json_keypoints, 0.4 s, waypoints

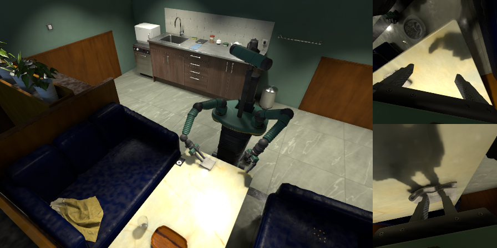R 601 -111 735, -1 77 -64, -100 -1 0, 32. L 555 237 827, 30 -30 -91, 71 70 0, 110. Base. Camera 1658 348 2131, -65 -39 -65, -52 85 0
{"right": {"points": [602.4, -203.1, 812.3, 627.3, -110.9, 735.2, 575.6, -111.5, 735.1]}, "left": {"points": [518.7, 272.6, 935.9, 600.6, 282.5, 827.2, 508.5, 191.0, 827.0]}, "base": [0.0, 0.0, 0.000]}

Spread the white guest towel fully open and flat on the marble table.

{"right": {"points": [602.6, -203.8, 816.0, 628.7, -111.7, 738.8, 574.8, -112.3, 738.7]}, "base": [-0.1, -0.1, 0.000]}
